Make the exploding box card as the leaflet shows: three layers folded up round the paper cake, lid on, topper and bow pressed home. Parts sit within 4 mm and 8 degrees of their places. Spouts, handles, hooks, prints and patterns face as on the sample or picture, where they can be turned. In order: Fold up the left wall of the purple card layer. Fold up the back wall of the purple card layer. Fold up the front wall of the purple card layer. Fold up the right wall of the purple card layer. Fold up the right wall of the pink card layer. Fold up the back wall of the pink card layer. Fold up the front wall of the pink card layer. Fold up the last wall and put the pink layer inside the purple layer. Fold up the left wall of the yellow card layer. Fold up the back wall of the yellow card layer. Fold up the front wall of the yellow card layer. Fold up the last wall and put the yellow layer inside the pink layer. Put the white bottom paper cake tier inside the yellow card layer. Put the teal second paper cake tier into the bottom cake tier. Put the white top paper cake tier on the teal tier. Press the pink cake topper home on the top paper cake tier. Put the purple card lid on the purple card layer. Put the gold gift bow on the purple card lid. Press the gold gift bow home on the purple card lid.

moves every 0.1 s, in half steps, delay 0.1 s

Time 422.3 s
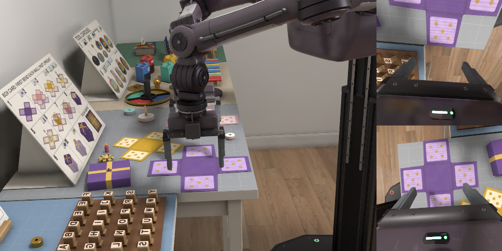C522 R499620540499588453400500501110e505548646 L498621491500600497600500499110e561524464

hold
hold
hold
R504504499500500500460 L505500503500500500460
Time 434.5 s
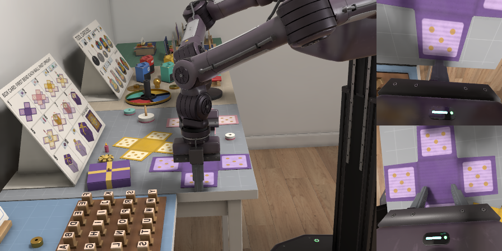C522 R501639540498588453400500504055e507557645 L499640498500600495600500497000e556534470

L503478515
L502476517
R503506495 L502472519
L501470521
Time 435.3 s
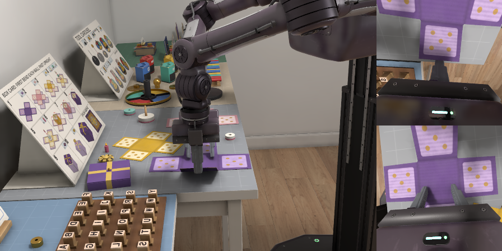C522 R501639540498588453400500504055e507557645 L499629502500600496600500497000e557529469

hold
hold
L502490517508500500500
L503480530515500499500
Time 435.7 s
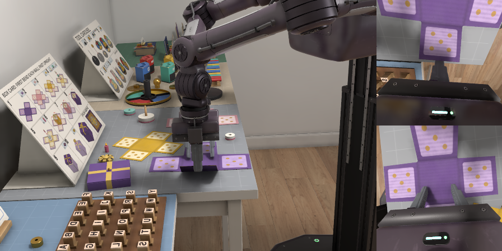C522 R501639540498588453400500504055e507557645 L499628503500600498600500497000e557529469

L503480540523502499500
L504484544529502499500
L505490550535500500500
L503494556537500500500
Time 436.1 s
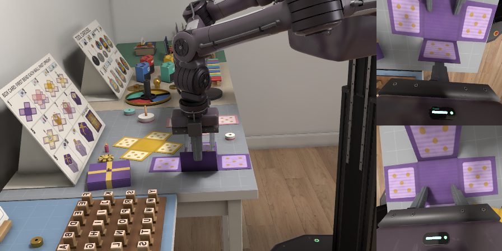C522 R501639540498588453400500504055e507557645 L500625513501598518600500496000e560531465

L504504554537500498500
L505516550537500498500
L504526544537500498500e512540494
L503532540535500500500e506542499
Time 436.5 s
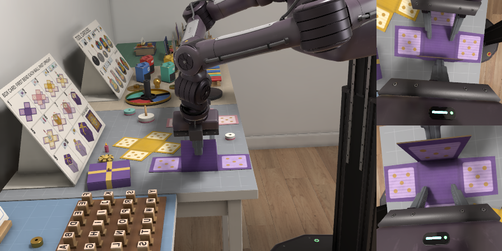C522 R501639540498588453400500504055e507557645 L500628524502590544600499496000e562539463

L504532536527500500500
L505528532518500500500
L502520525
R504504501 L503514515
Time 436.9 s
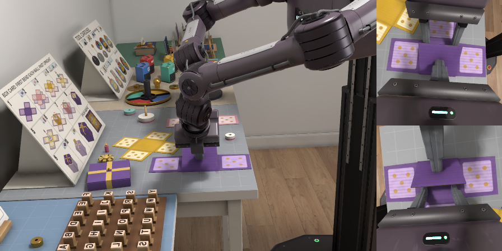C522 R501639540498588453400500504055e507557645 L501634531503582557600500496000e563546464

R504496511 L502510509
R504488528 L503512507
R504486546494500501500e517478549 L504516509
R505492559489500502500 L504518509
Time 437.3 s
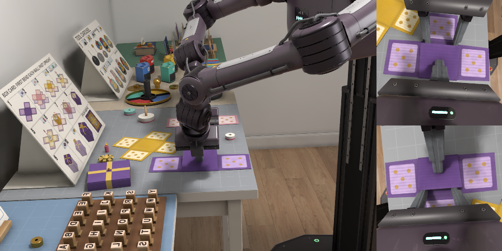C522 R501637545498587451400500504055e509555651 L501637532503582557600500496000e562547465

R503504542492500500500 L504512507
R503514515 L504506501
R500512498 L504500493494512507500
L502490484488526516500
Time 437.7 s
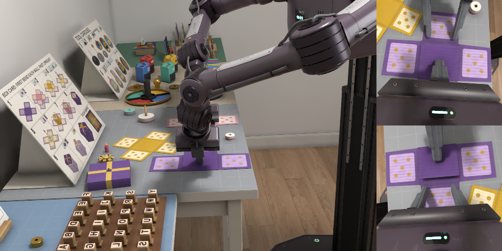C522 R502639551498585448400500504055e513553657 L501637533502583556600502492000e562547466

L501478478485530519500
L501468478487530520500
L503466470487532520500
L500466463486532517500
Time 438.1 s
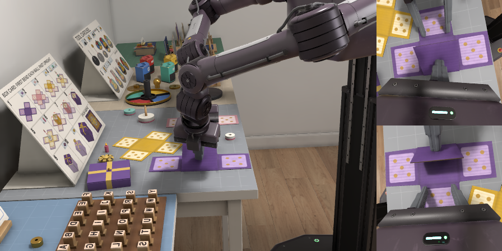C522 R502639551498585448400500504055e513553657 L500631528502589546594515468000e561539464

L500468455486532515500
L499470451486534515500
L500472447485534513500
L501474451487532511500
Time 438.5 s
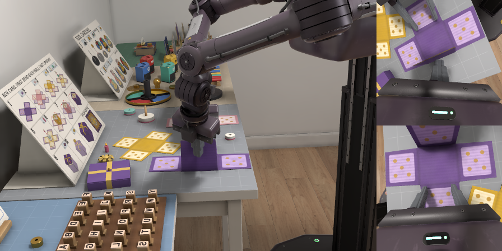C522 R502639551498585448400500504055e513553657 L500625517502593536580520444000e562529463

L501484469492518508500
L503494488497506503500
hold
hold
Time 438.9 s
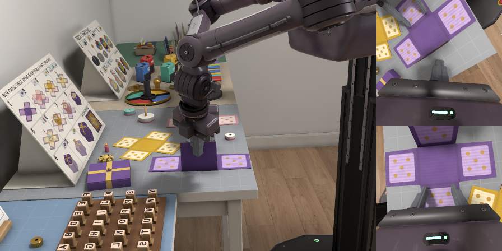C522 R502639551498585448400500504055e513553657 L500623513501595532574521436000e562527462

L502490500498512501530e491486510
L502478500492528506500e485466521
L501464502487550511500e481456528
L502460509482570516500e479448536
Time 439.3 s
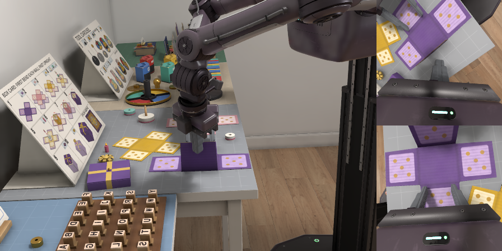C522 R501639550498585448400500504055e513553657 L500619513503596527558520421002e560520465

L505474522479578518500e475452548
L503490531480576516500
L503514531483560512500
L502532525490542510470
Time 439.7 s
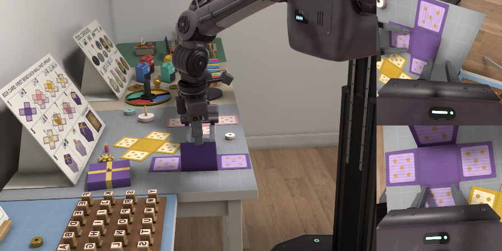C522 R501639551498585448400500504055e512554657 L500617519502599510506510401030e555512476

L503536513495522505500
R504500501502500500460 L501526502500506502500
R504488501502500500460 L503514495508500500500
R498472500502500500460 L502504490515498499500
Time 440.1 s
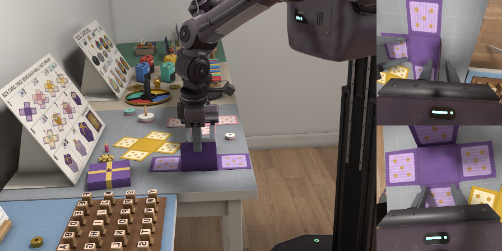C522 R502638551498586448400500504055e512553657 L500623521501599510496510401020e554515477

R480452489504500501500 L504500484523500499500
R461448483506500499460 L503502480531500501500
R437470471510500500470 L503504478535500500500
R420496465516500502500e457494420 L503504480531500499500
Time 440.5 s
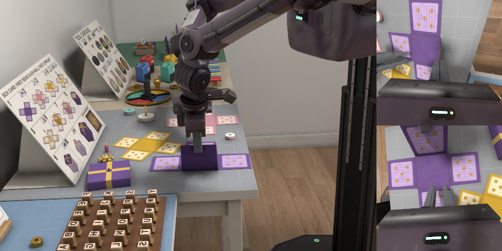C522 R493630547498588452400500504015e508551652 L500623517501595531496531405000e560519467

R412506463516500502500 L501504488519500498500
R412508465516500502500
R413510468516500502500
R417510468516502502500 L503496503
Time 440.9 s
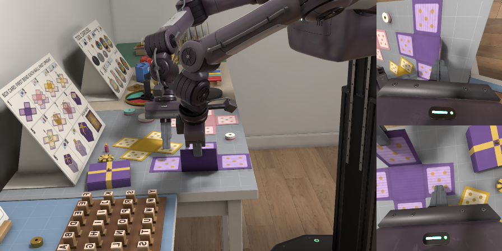C522 R473632539497593464400499504000e501550632 L500624516502592539497539408000e561521464

R436520473514502501500 L502490500
R459530480510500502500 L502482499
R481530492 L504478501
R498522500 L504480501
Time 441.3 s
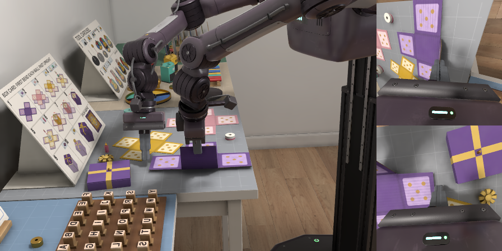C522 R463638535497596471400498504000e499550618 L500621515502592539497539408000e562520464

R512512501 L503486503
R520500501
R518482502
R514468501 L500502500
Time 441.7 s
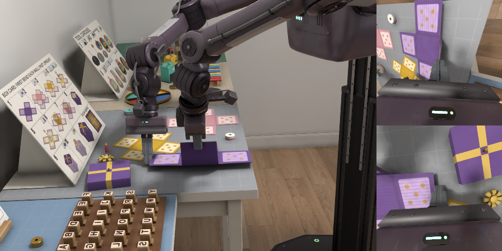C522 R465638535496596471400497504000e499551620 L500620516503592538497538408000e562519464

R515466499e495480503 L498504500501498502500
R516468500 L498508501
R519468498 L498510501
R521466497500500498500 L500512502
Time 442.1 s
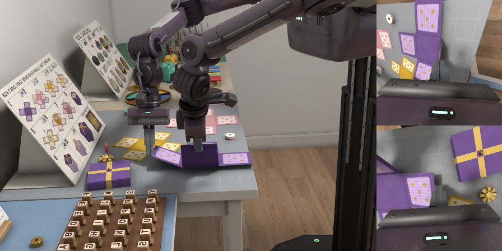C522 R467631535496596471400497504000e498547622 L500622515503592539497539408000e562520464

R525466498499500496500 L500510502
R529470500499498494500 L500510500
R533476499499498494500
R539480499 L502502500
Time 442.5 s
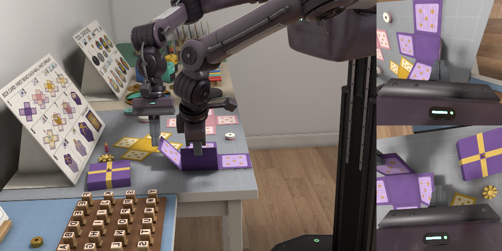C522 R473625534500595470400501503000e498545624 L500624516502592539497539408000e562521464

R549484499501498496500
R558490499501498496500
R558494497499500496500
R560498499
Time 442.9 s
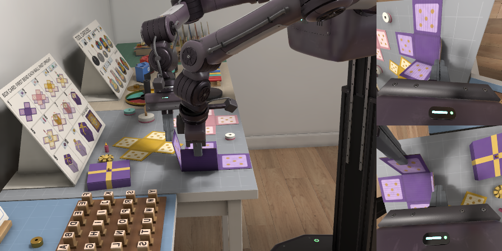C522 R484622534502595470400503503000e499546626 L500624516502592539497539408000e562522464

R560506499501498496500
R556516499
R552526498
R548534499
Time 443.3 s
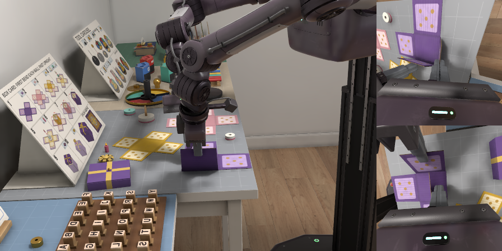C522 R496626534504595471400505502000e500549627 L500624516502592539497539408000e562522464

R539540499
R529544500e505518495
R520544501e503514495
R510540500
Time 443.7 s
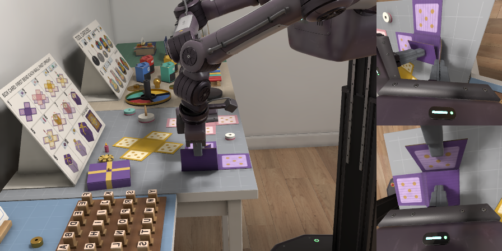C522 R502635533504595471400505502000e501554626 L500624516502592539497539408000e562522464

R506524501
R501508502
R495492503
R487472503500500498500
